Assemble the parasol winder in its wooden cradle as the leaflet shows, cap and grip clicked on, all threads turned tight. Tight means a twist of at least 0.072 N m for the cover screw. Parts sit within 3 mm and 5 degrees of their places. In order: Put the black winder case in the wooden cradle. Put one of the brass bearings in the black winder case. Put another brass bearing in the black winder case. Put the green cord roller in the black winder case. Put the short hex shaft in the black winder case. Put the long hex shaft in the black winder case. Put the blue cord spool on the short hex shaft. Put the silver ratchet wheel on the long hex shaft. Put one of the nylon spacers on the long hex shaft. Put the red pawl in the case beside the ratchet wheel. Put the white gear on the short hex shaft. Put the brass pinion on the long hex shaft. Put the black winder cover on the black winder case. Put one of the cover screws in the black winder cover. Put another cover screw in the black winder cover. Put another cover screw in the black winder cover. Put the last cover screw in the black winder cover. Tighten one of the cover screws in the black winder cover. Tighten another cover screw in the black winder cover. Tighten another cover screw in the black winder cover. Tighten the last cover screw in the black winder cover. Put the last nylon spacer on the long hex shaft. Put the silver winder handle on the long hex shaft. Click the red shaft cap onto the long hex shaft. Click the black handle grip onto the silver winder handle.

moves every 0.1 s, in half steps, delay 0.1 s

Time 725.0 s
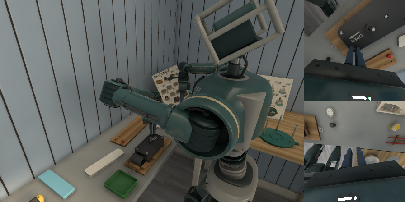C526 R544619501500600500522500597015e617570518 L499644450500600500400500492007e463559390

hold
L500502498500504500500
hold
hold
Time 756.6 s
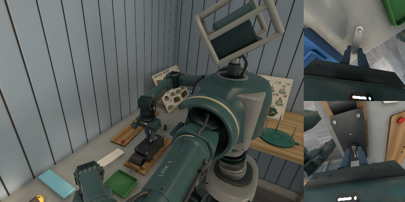C526 R495637433510598514416500554021e528580489 L451654342500600500600500510020e488571283

R518400529e517420531 L512390524500514498500e516506490
R534410550500500500500e541416549 L525398549500528498500e485492508
R549434571498500502500e566434569 L536424577500542500500
R561462587495500503500e588464581 L549460599500552500500
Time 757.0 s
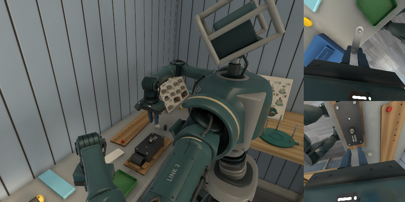C526 R501617441509599514416500554021e532564496 L454632349500600500600500495020e490572282

R566484594493500503500e606488584 L555484608500560500500
R566496594493500503500e615508577 L557498610500562498500
R566500594493500503500e627516569 L557500610500562498500
R568502596491500503500e639514557 L555500612502562500500
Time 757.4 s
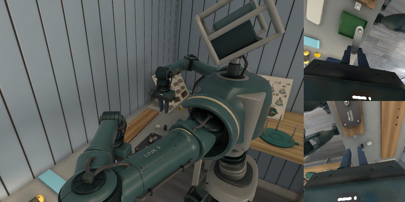C526 R515613460505599509416500554021e554560513 L466628372500600500588500453020e473564295

R568502596491500505500e647512542 L555500612502562500500e425478626
R568500594493502505500 L557500612500562498500e435484637
R568500594493502503500 L557502612500562498500e450488646
R568500596493500503500 L555500612502560500500e467484643
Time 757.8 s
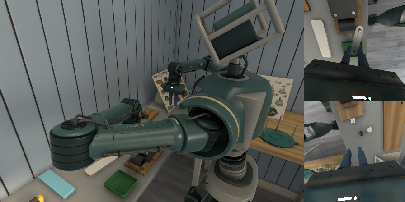C526 R529613481502600503416500554021e585563523 L478628396500600499557499418020e456558322

R563504589 L555500612502560500500
R556510578498500502500 L555500612502562500500
R539518557 L552504604500558498500
R521528532 L546508592500552498500
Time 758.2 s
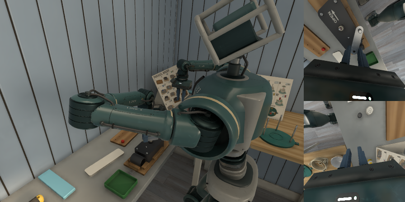C526 R542615499499600499416500554021e612566520 L491629420500600500515500401020e452556354

R506526511 L533516570502538500500
L516528537502520500500
L504528511502508500500
hold
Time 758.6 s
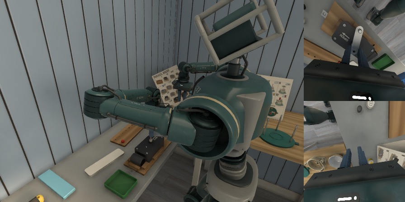C526 R544619501500600499416500554021e617568518 L497633432500600500492500400020e455559372

R500500500
L500500500
hold
L498500502498498500500
L497502504498494500500
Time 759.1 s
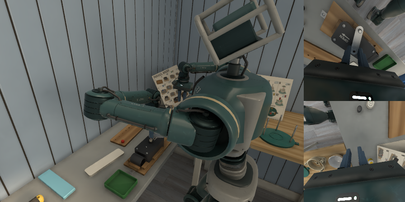C526 R544619501500600500416500554021e617568518 L497634432500600500491500400020e455561372

L499506504500492498500e503498507
L500514502
L500516500
L500514500
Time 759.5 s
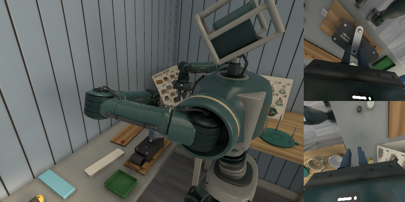C526 R544619501500600500416500554021e617567518 L497635433501600500495500400020e455561373

L500508500
hold
hold
L500500500
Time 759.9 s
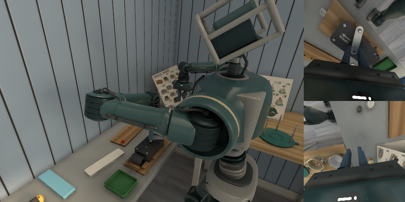C526 R544619501500600500416500554021e617567518 L497638432501600500495500400020e455562373

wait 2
L500506500
L500512500
L500514500
L500510500
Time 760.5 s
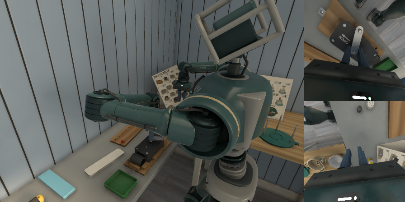C526 R544619501500600500416500554021e617567518 L497639433501600500495500400020e455563373

L500506500
hold
hold
L500502500500500500510
hold
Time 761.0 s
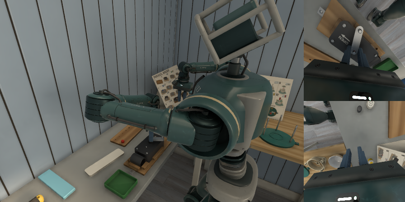C526 R544619501500600500416500554021e617567518 L497640433501600500495500400020e455563373

hold
hold
L500486500
L500462500
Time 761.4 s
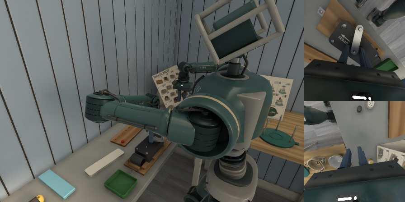C526 R544619501500600500416500554021e617567518 L497640433501600500495500400030e455564373

L481450507
L446454522
L414470533
L399486536
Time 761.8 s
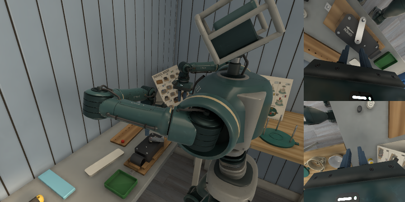C526 R544619501500600500416500554021e617567518 L489631436501600500495500400030e455559371

L395498538
L392500539500500502500
L399508538
L411522534
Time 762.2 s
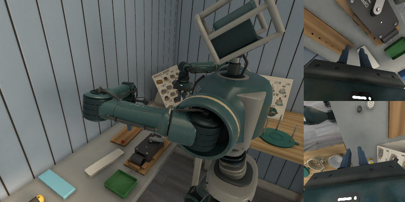C526 R544619501500600500416500554021e617567518 L466630444501600500495500400030e454561370

L429540527
L450556518
L472560510
L489550506
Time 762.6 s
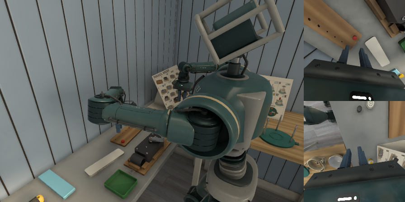C526 R544619501500600500416500554021e617567518 L453639449501600500495500400030e456567375

L498530502
L500512500
hold
L500500500
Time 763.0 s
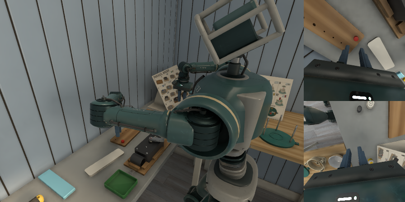C526 R544619501500600500416500554021e617567518 L452645450500600500495500400030e456571377

hold
L506508499
L518526499
L523540498e503512507
L523544498
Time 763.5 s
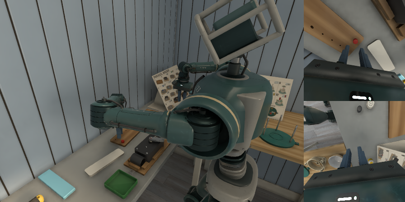C526 R544619501500600500416500554021e617567518 L455648449500600500495500400030e456572377

L516540499
L508536499
L500524500
hold
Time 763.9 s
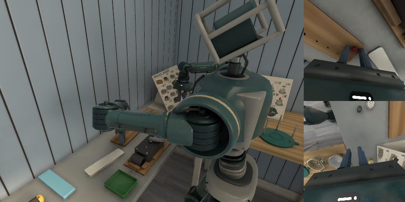C526 R544619501500600500416500554021e617567518 L457657449500600500495500400030e457575378

hold
L500500500500500500469
hold
hold
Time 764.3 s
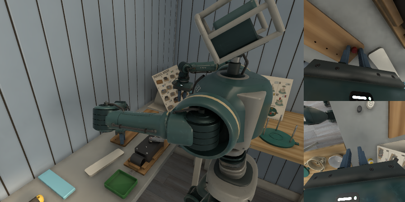C526 R544619501500600500416500554021e617567518 L457657449500600500495500400021e458576378

hold
hold
hold
L500468500
L504436499
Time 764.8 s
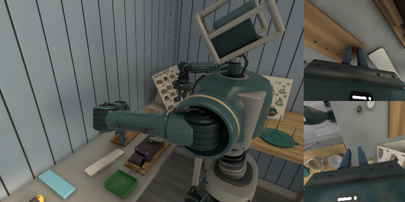C526 R544619501500600500416500554021e617567518 L457657449500600500495500400017e458576378

L515406494
L531392487
L554396476
L580416466
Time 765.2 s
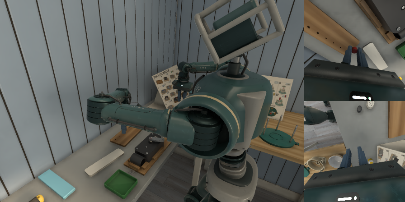C526 R544619501500600500416500554021e617567518 L462636447500600500495500400017e455566374

L600452455e498460477
L609482451e499476484
L607502452e501488496
L593510460500500498500
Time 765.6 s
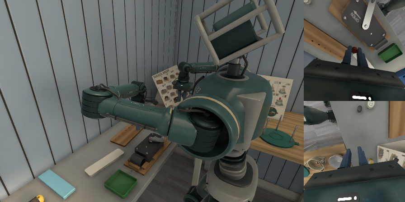C526 R544619501500600499416500554021e617568518 L483627437499600500495500400017e455558369

L561526475
L530534489
L511524498
hold
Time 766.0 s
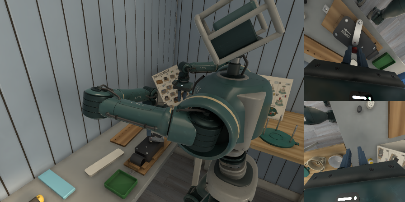C526 R544619501500600500416500554021e617567518 L494632433500600500495500400017e455559371

hold
hold
L504506499
L510510500
L512510500
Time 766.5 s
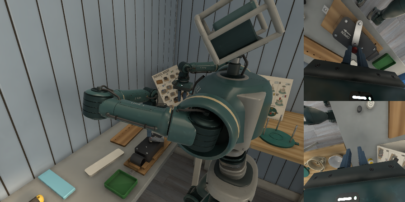C526 R544619501500600500416500554021e617567518 L495633433500600500495500400017e455560371

L508508499
L504512499
L502514500
L500514502
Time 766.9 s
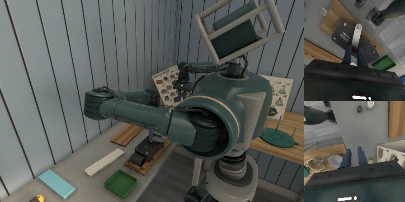C526 R544619501500600500416500554021e617567518 L497635432500600500495500400017e455561372

L500510500
L500506500
hold
hold
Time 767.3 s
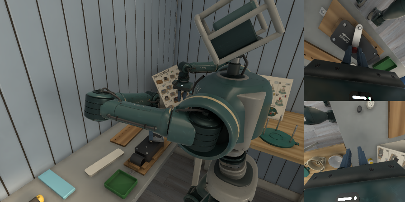C526 R544619501500600500416500554021e617567518 L496637433500600500495500400017e455562373

hold
L500502498500500500510
hold
hold
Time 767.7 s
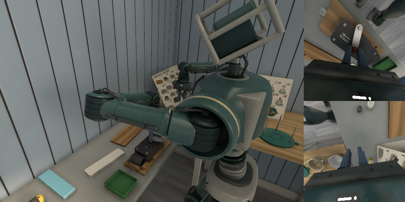C526 R544619501500600500416500554021e617567518 L496637432500600500495500400022e455562373

hold
L500494502
L500486502
L500482500
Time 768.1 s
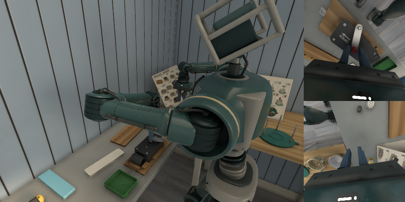C526 R544619501500600500416500554021e617567518 L496637433500600500495500400027e455562373

L500484500
L498488500
hold
hold
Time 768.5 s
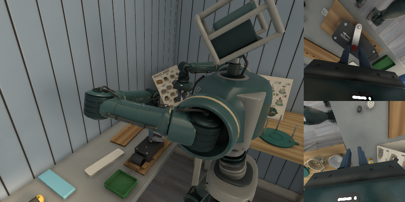C526 R544619501500600500416500554021e617567518 L496634432500600500495500400027e455560372

L500500500500500500473
hold
hold
hold
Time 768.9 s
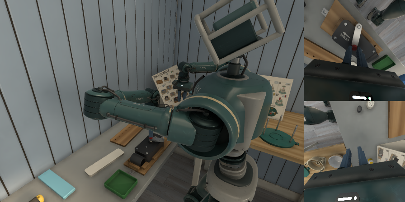C526 R544619501500600500416500554021e617567518 L496634432500600500495500400011e455560372

hold
hold
L500502500
L500508500
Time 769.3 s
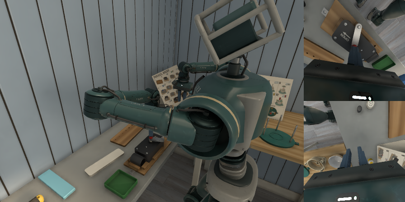C526 R544619501500600500416500554021e617567518 L496634432500600500495500400000e455560372

L500512500
hold
L502506500
hold
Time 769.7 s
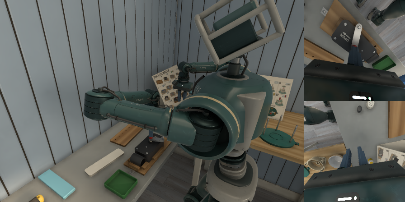C526 R544619501500600500416500554021e617567518 L496635432500600500495500400000e455561372

L500506500
hold
L500512500
L500518500
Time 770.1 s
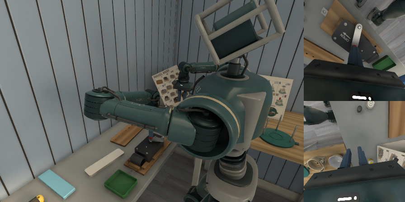C526 R544619501500600500416500554021e617567518 L496635433500600500495500400000e455561372

L500522498
L500526498
L500530498
L500530498
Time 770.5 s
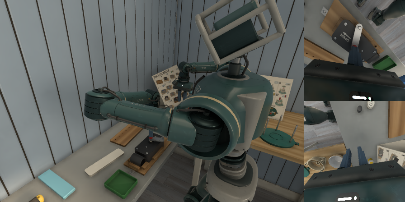C526 R544619501500600500416500554021e617567518 L496635433499600501495501400000e455561372

L500532498
hold
hold
hold
L500522498
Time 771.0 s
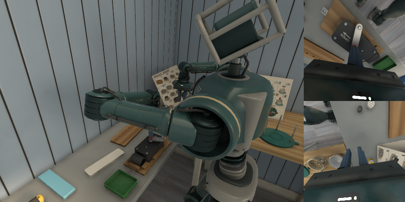C526 R544619501500600500416500554021e617567518 L496635433499600501495501400000e455561372

L500514498
L500506498
L500502498
L502494500
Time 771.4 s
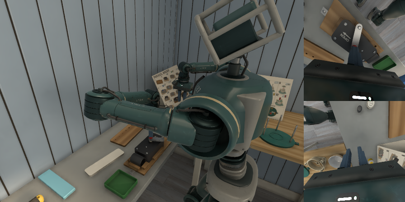C526 R544619501500600500416500554021e617567518 L496635433500600500495500400000e455561372

L502488500
hold
hold
hold
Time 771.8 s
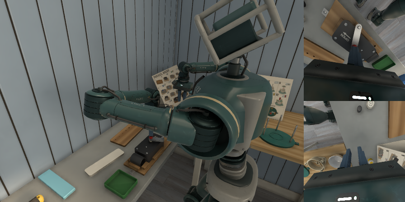C526 R544619501500600500416500554021e617567518 L496634433500600500495500400000e455560372

L500500500
R500492500e498492500 L500490500e502482502
R500474500e498476500 L500474500e502466502
R500458500e498460500 L500458500e500456500
R500452500e498454500 L500452500e500454500
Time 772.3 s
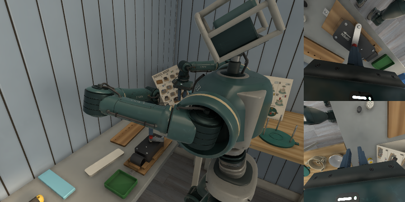C526 R544616501500600500416500554021e617565518 L496631433500600500495500400000e455557372

R500454500e498454500 L500454500e500454500
R500462500e500456500 L500462500e500460502
R500476500e500470500 L500476500e500472500
Le500490500
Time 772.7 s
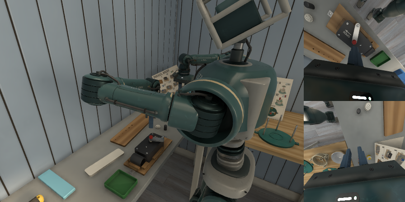C526 R544606501500600500416500554021e617555518 L496621432500600500495500400000e455547372

hold
hold
hold
L500500500
Le495528493
